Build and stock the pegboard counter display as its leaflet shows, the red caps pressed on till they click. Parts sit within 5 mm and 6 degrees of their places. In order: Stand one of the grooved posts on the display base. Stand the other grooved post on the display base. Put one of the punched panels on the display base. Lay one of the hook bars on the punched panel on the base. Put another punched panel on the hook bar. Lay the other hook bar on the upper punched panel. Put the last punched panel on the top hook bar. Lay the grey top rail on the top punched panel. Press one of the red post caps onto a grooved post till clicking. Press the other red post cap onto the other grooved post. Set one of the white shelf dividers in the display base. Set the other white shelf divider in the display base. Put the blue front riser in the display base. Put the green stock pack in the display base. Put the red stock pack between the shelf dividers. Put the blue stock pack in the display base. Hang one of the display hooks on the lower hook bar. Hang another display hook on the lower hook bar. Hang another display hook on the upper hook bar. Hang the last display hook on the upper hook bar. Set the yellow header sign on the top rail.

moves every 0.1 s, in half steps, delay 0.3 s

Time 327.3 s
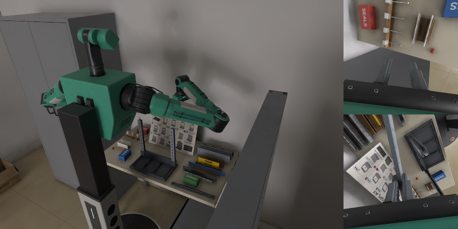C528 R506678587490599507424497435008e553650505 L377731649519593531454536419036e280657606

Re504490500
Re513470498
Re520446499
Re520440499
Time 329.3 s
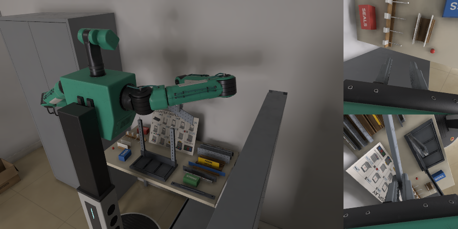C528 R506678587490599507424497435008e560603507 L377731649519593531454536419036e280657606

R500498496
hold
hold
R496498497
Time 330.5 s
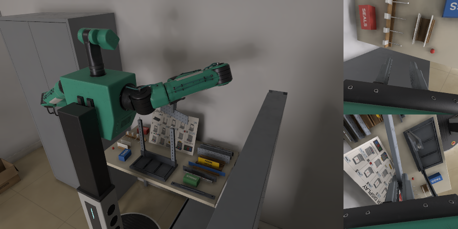C528 R493681590495600508432503427008e556592519 L377731649518593531454536419036e280657606

R416502518504484489500e438492598
R426500518503486492500e441490581
R445500511502488495500
R465500506502492495500
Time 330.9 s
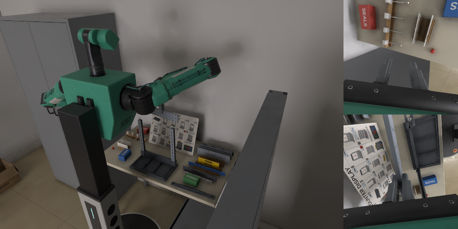C528 R473683595503599510445510417008e546591542 L377731649519593531454536419036e280657606

R487498500
R498498496
hold
hold
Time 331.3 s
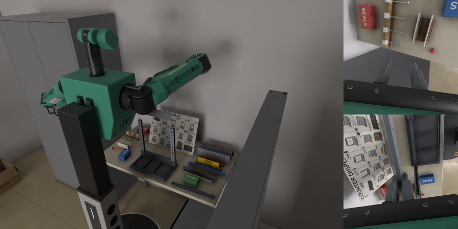C528 R462684598507599512452514414008e536589556 L377731649519593531454536419036e280657606

hold
hold
R499500485
R501504469
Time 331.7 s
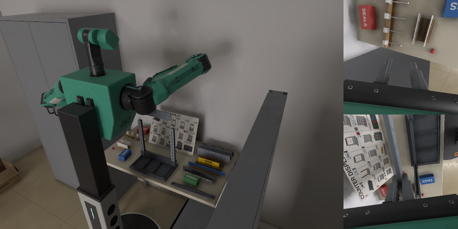C528 R463684598507599512451514414008e535589556 L377731649519593531454536419036e280657606

R502512462501500502500
R502516463
R500520471
R498522483
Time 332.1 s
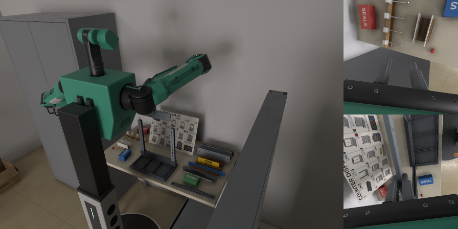C528 R462685594507599512451514414008e536589556 L377731649519593531454536419036e280657606

R500520491
R502516495
R500512496
R500508496
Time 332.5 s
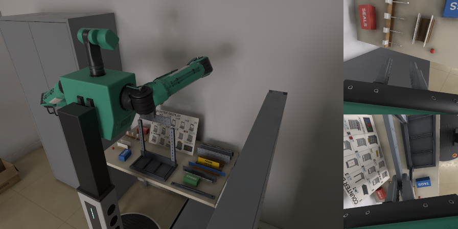C528 R462690589506599512451513414008e537593555 L377731649519593531454536419036e280657606

R498504492
R497500490
R499498489
R500500491498500501500
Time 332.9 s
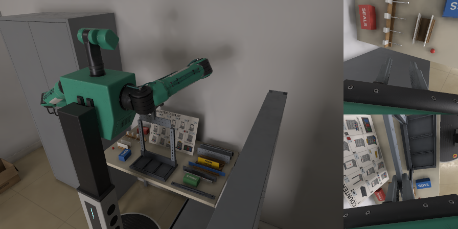C528 R462693589506599512451513414008e537595556 L377731649519593531454536419036e280657606

R498502496492500506500
R497502504486500509500
R501502506488500508500
R504504503491500504500e500502500
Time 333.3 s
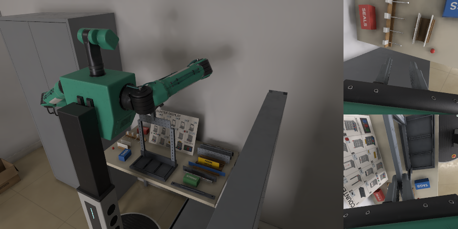C528 R462693587505599510451512413008e538596556 L377731649519593531454536419036e280657606

R506506499493500503500e498502501
R504504500495500503500
R504502498
hold
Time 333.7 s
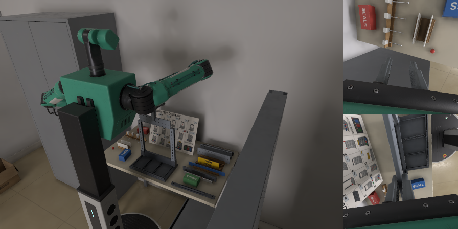C528 R462695589500600502451502413008e538597556 L377731649519593531454536419036e280657606

hold
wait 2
R501512497
R501530497
R500550496
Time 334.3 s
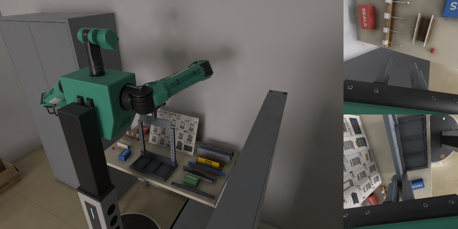C528 R463695589499600500451500413008e538598555 L377731649519593531454536419036e280657606

R500562496
R501568497
R499568498e490548516
R500568496e487542515
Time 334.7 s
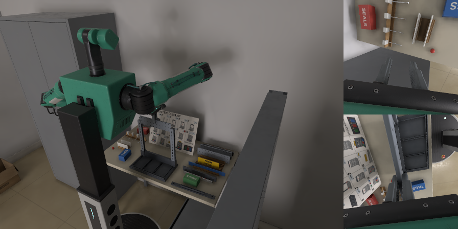C528 R463702589499600500451500413008e538602557 L377731649519593531454536419036e280657606

R500568496
R501568497
R501568497
R500568496
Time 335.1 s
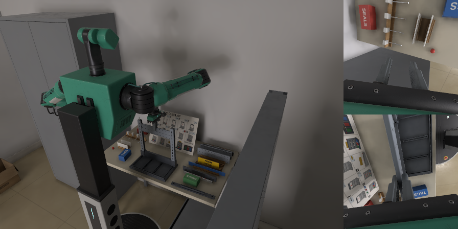C528 R462718589499600500451500413008e536613560 L377731649519593531454536419036e280657606

R501568497e497572488
R501568497e497574484
R501568497e488562493
R501568497e481548502
